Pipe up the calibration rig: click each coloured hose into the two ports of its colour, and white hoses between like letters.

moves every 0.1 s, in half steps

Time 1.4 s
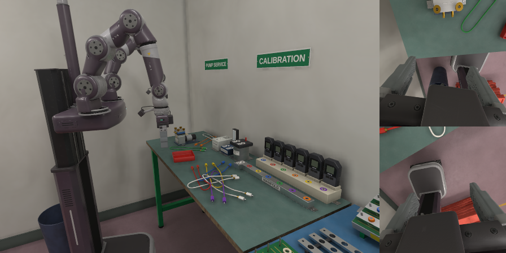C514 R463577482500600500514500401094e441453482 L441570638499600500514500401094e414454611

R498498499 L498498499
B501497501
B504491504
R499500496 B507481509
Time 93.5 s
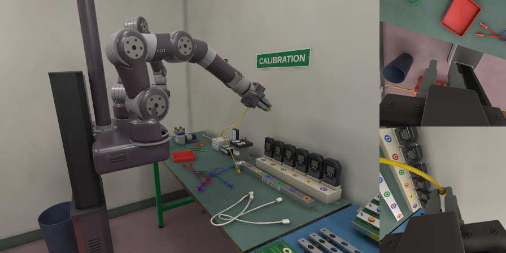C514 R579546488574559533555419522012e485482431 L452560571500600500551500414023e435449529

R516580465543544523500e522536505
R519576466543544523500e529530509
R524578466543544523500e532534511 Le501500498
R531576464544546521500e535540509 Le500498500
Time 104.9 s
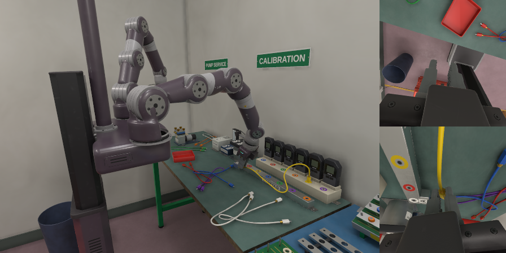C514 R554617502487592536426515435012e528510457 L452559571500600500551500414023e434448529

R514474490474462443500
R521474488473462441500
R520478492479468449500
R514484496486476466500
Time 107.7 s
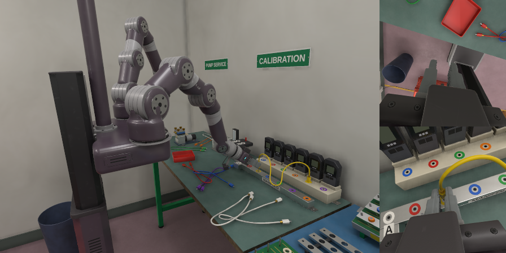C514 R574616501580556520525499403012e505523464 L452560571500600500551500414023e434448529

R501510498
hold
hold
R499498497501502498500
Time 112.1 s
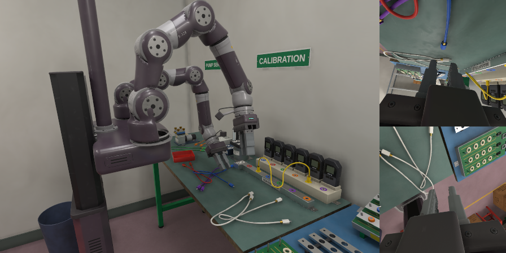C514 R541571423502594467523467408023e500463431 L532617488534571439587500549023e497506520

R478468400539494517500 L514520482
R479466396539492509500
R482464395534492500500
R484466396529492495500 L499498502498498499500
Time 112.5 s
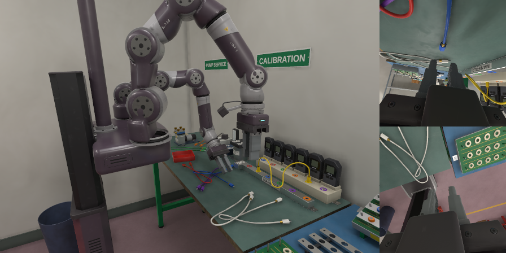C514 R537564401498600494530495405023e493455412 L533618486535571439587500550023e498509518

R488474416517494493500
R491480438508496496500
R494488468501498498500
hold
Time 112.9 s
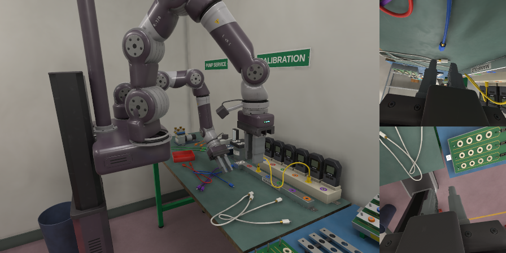C514 R536561390502600500532500405023e489453405 L533618486535571439586500550023e498509518

hold
hold
hold
hold
R497498501 L497498501
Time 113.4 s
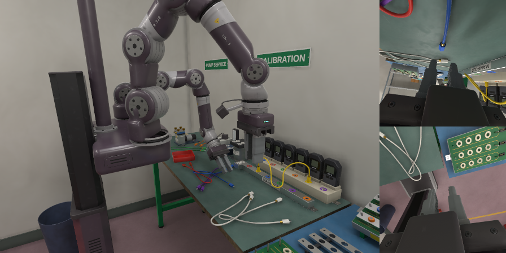C514 R536561390502600500532499405023e489453405 L533618486535571439586500550023e498509518

R497498503 L497500503
hold
hold
hold
L501516492502500501500
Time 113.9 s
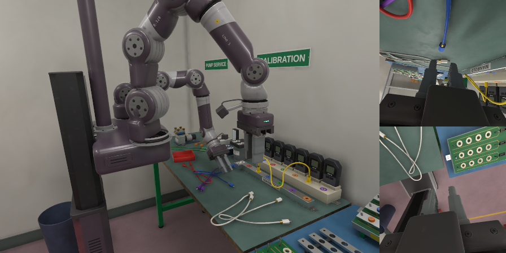C514 R536561390502600500532499405023e489453405 L533619487535571439586500550023e498509519

L502534482
L503540478502500501500
L505538478502502501500
L506532483
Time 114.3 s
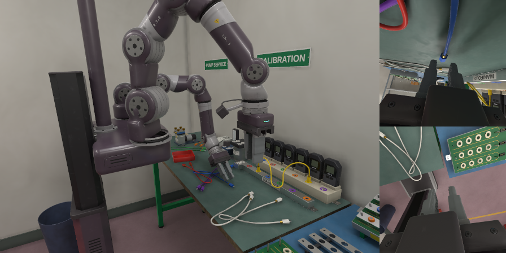C514 R536561390502600500532499405023e489453405 L534627482534572439587501549023e500517515

L504524487
L500514494
L498506499
L497500501
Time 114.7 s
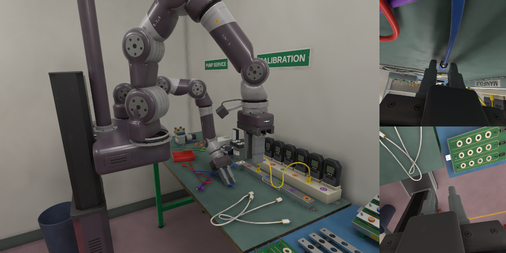C514 R536561390502600500532499405023e489453405 L535631481534572439587500549023e500521513

hold
hold
hold
L497498501500500500477
hold
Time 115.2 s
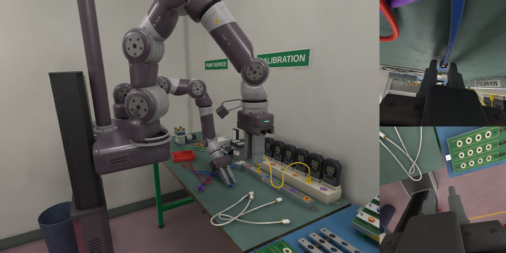C514 R536561390502600500532499405023e489453405 L535631481534572440587500549014e500521513

hold
hold
L500488500
L499466502
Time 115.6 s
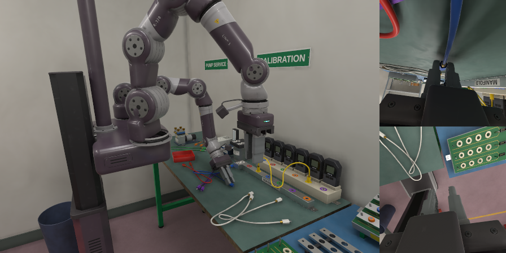C514 R536561390502600500532499405023e489453405 L535629481534572440587500549013e500520513

L500440506500496500500
L498420512500492500500
L496410518500488500500
L493408523498484499500
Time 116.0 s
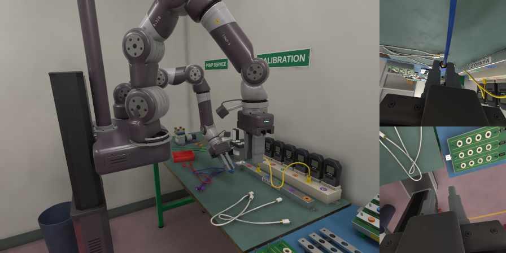C514 R536561390502600500532499405023e489453405 L535612484539572443583500556013e498504514

L490410530498480499500
L488410536500478500500
L484414541500476500500
L484416543500476500500
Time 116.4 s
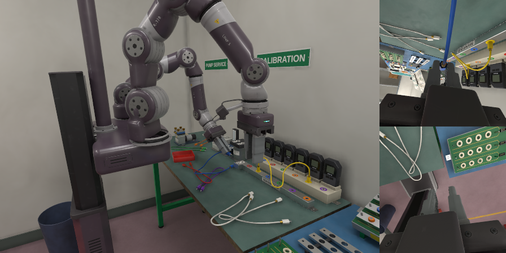C514 R536561390501600500532499405023e489453405 L533593492548572450572499569013e490486516

L483416545497476501500
L483416545497474501500
L483416545500474500500
L482416542500474500500
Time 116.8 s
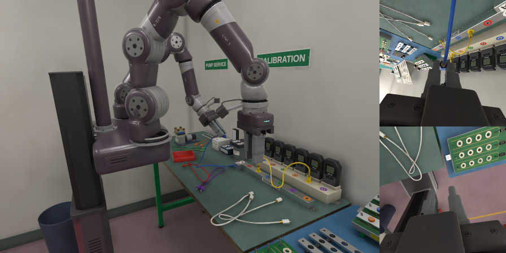C514 R536561390501600500532499405023e489453405 L530575501557572460557500582013e477469517

L483416541500474500500
L483416541500474500500
L484412541500476500500
L484412541500476500500
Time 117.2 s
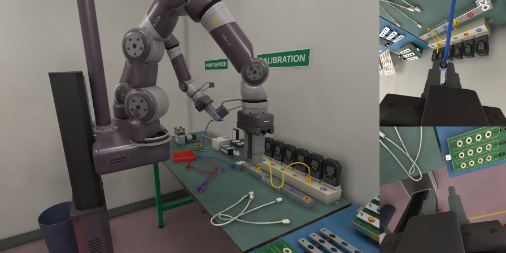C514 R536561390501600500532499405023e489453405 L526557510563572472541500591013e461455515

L483412541500478500500
L481412538500480500500
L485422533499484502500
L489440526499488502500
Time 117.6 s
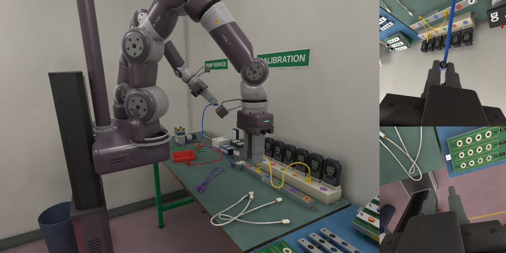C514 R535561390502600500532499405023e489453405 L523540518566572480528500596013e445446510

L494464517500492500500
L498484508
hold
hold
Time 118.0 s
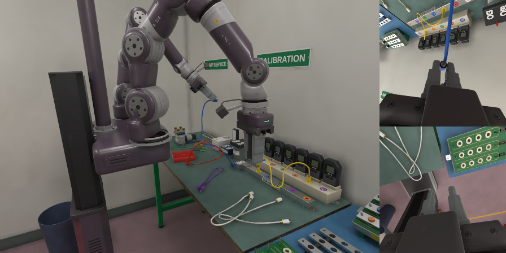C514 R536561390502600500532499405023e489453405 L523537519567572482526500597013e441445508

hold
hold
hold
hold
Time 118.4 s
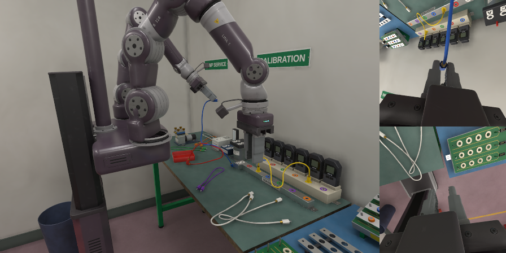C514 R536561390502600500532499405023e489453405 L523537519567572482526500597013e441445508

hold
hold
hold
hold
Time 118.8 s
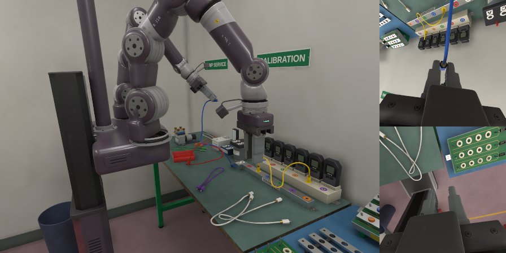C514 R536561390502600500532499405023e489453405 L523537519567572482526500597013e441445508

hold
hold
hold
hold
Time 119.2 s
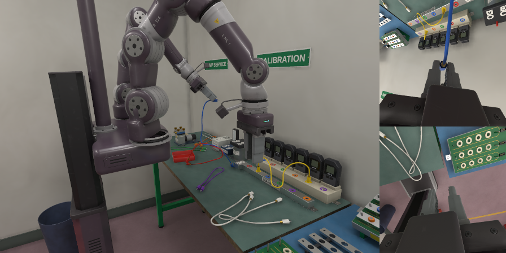C514 R536561390502600500532499405023e489453405 L523537519567572482526500597013e441445508

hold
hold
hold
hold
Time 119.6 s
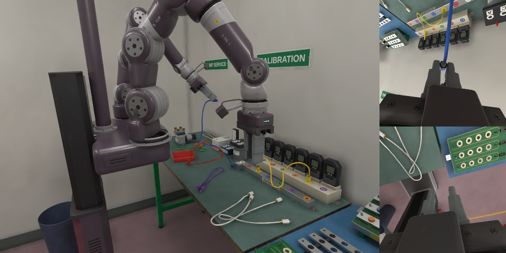C514 R536561390502600500532499405023e489453405 L523537519567572482526500597013e441445508

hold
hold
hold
L500482500500498500500
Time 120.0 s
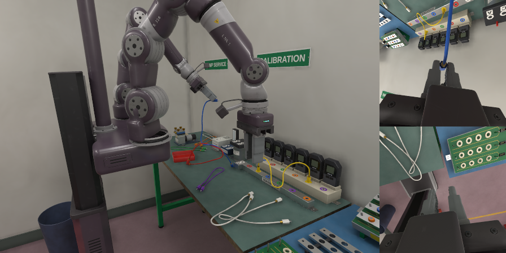C514 R536561390502600500532499405023e489453405 L523537519567572482526500597013e441445508

L504462499500496500500
L508442501500494500500
L512428502498490499500
L514426502498488499500
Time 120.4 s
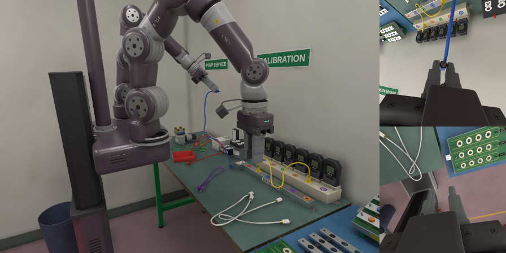C514 R536561390502600500532499405023e489453405 L526524519568572486520500598013e434443505

L515424505500486500500
L517424506500486500500
L517426506500488500500
L514440502500492500500
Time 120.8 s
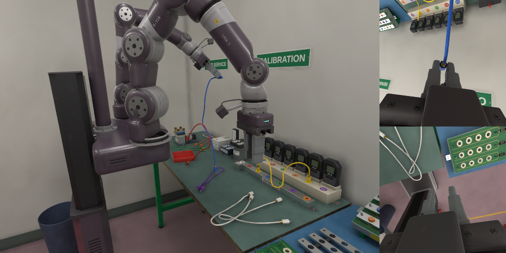C514 R535561390502600500532499405023e489453405 L530508521569572493511499599013e429442502

L508460502500494500500
L503480503
L499492502
hold
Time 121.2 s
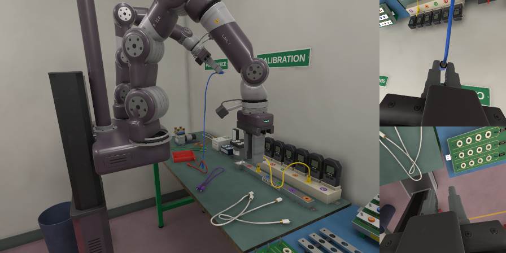C514 R536561390502600500532499405023e489453405 L531504521569572494509500600013e428442501

hold
hold
hold
L498500499
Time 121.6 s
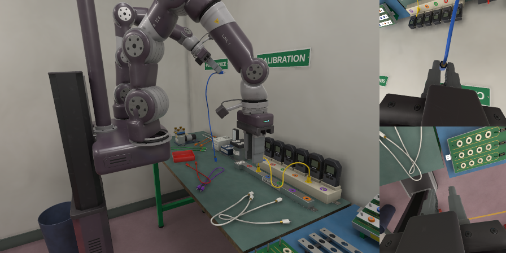C514 R536561390502600500532499405023e489453405 L531504521569572494509500600013e428442501

hold
hold
L496500501
hold
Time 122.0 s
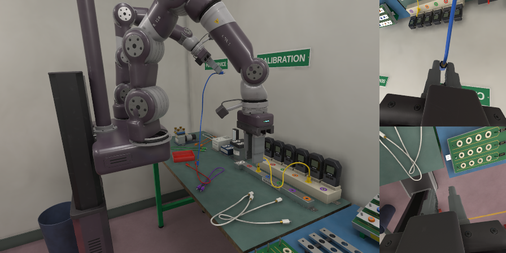C514 R536561390502600500532499405023e489453405 L531505521569572494509500600013e428442501

hold
hold
hold
hold
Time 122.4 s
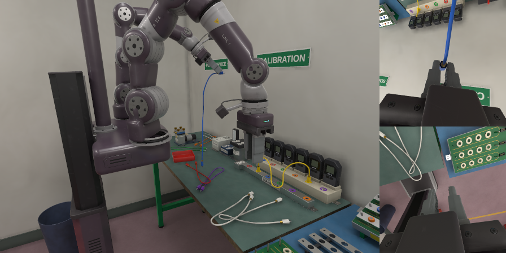C514 R536561390502600500532499405023e489453405 L531505521569572494509500600013e428442501

hold
hold
hold
hold
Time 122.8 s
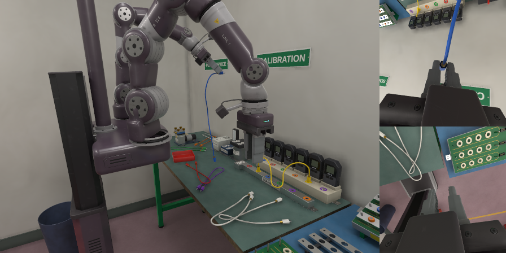C514 R536561390502600500532499405023e489453405 L531505521569572494509500600013e428442501

hold
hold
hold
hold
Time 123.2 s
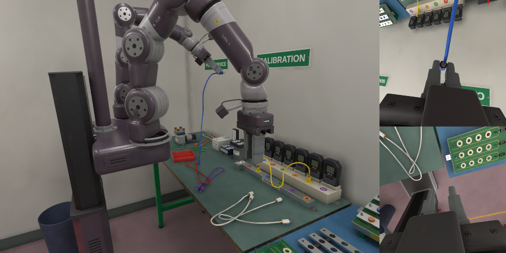C514 R536561390502600500532499405023e489453405 L531505521569572494509500600013e428442501

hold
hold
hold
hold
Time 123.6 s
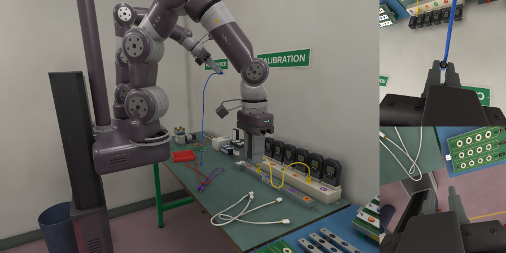C514 R536561390502600500532499405023e489453405 L531505521569572494509500600013e428442501

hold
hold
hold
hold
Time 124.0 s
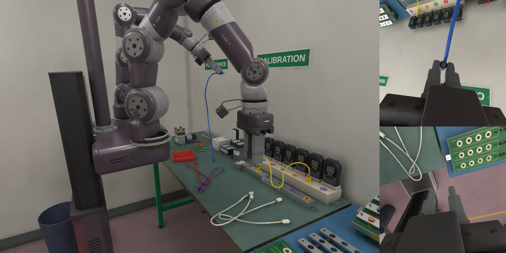C514 R536561390502600500532499405023e489453405 L531505521569572494509500600013e428442501

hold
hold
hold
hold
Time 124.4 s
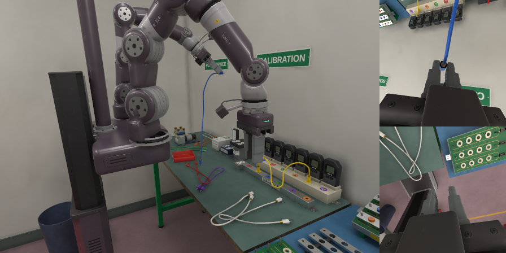C514 R536561390502600500532499405023e489453405 L531505521569572494509500600013e428442501

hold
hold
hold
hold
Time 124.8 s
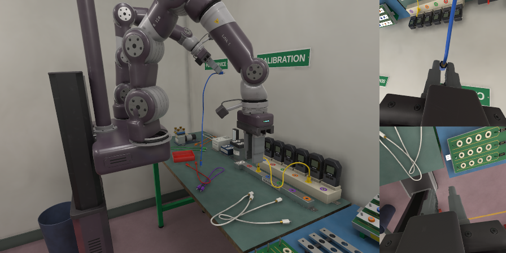C514 R536561390502600500532499405023e489453405 L531505521569572494509500600013e428442501

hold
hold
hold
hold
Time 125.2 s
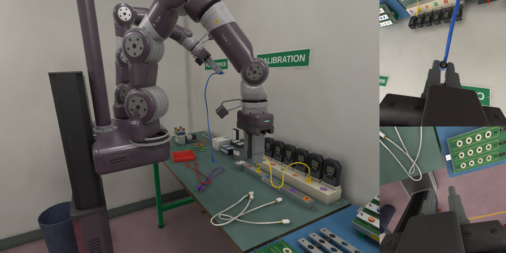C514 R536561390502600500532499405023e489453405 L531505521569572494509500600013e428442501

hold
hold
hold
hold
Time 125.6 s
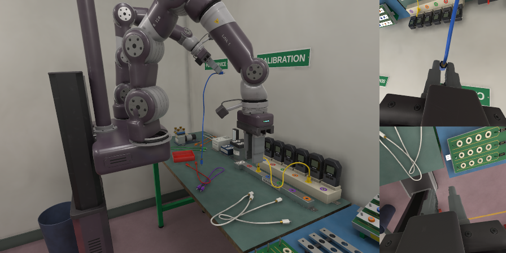C514 R536561390502600500532499405023e489453405 L531505521569572494509500600013e428442501

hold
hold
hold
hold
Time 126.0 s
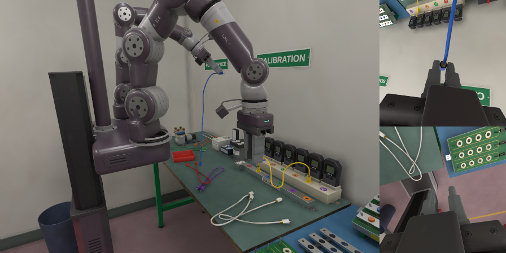C514 R536561390502600500532499405023e489453405 L531505521569572494509500600013e428442501

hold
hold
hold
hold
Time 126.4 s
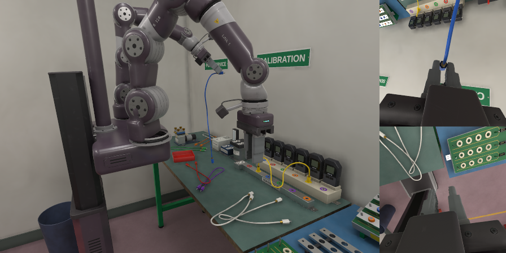C514 R536561390502600500532499405023e489453405 L531505521569572494509500600013e428442501

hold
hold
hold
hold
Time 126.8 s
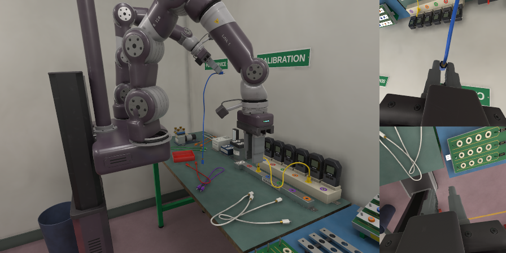C514 R536561390502600500532499405023e489453405 L531505521569572494509500600013e428442501

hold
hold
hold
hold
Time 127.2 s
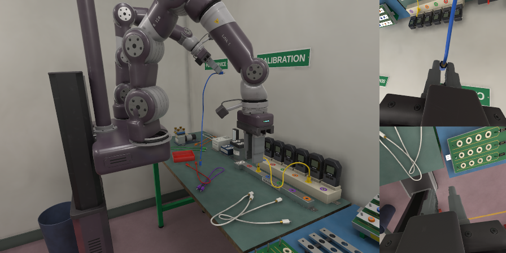C514 R536561390502600500532499405023e489453405 L531505521569572494509500600013e428442501

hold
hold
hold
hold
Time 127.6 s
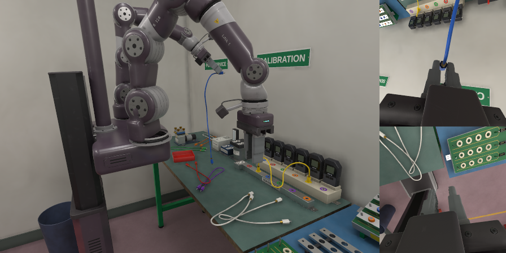C514 R536561390502600500532499405023e489453405 L531505521569572494509500600013e428442501

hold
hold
L520498483506506500500
L543500464515516501500
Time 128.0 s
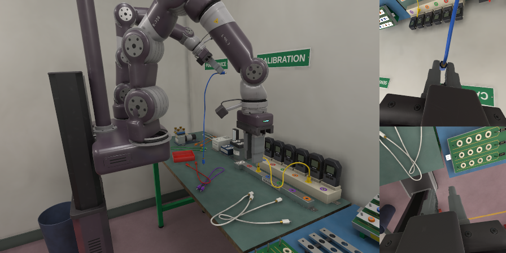C514 R535561390502600500532499405023e489453405 L534505518568573494512496599013e430442502

L564502445523524501500
L579504433531530502500
L582508428535536501500
L581512427537540502500
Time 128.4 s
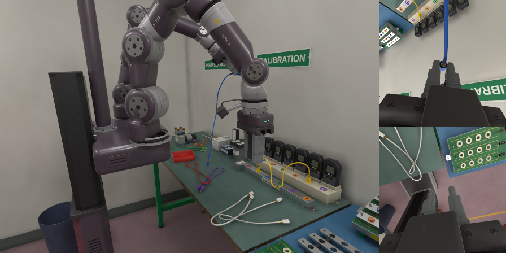C514 R536561390502600500532499405023e489453405 L551507504565576496536474590013e443445501

L574520429537540502500
L568528434540540500500
L559542442540542500500
L550558449540542500500
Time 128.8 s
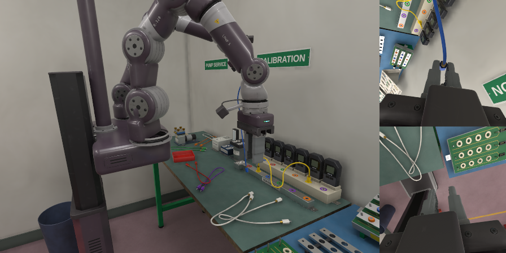C514 R536561390502600500532499405023e489453405 L566515491563578499561452563013e460452497

L534574467542542501500
L515584486542542501500
L503592505544544502500
L496592518543544504500
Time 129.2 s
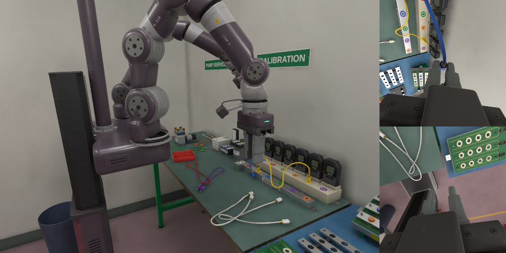C514 R536561390502600500532499405023e489453405 L570534488562579504576439523013e470458493

L494588530543542504500
L496586539544542502500
L494584544546542502500
L495580549543542504500
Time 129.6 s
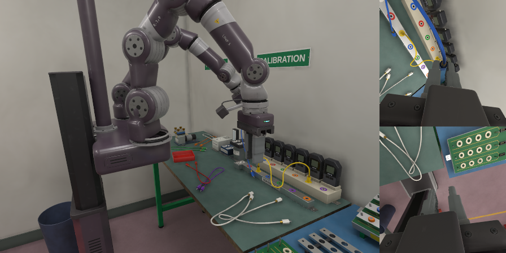C514 R536561390502600500532499405023e489453405 L569553496562578510578441478013e477464494

L498580550543542504500
L506578552544542502500
L512578552542540501500
L518578554542538501500
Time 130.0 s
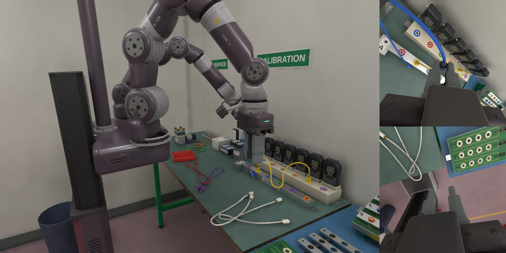C514 R536561390502600500532499405023e489453405 L571572507563576514566457438013e483476498

L524580554542540501500
L533578555541540503500
L539580555539538502500
L544584552538536500500
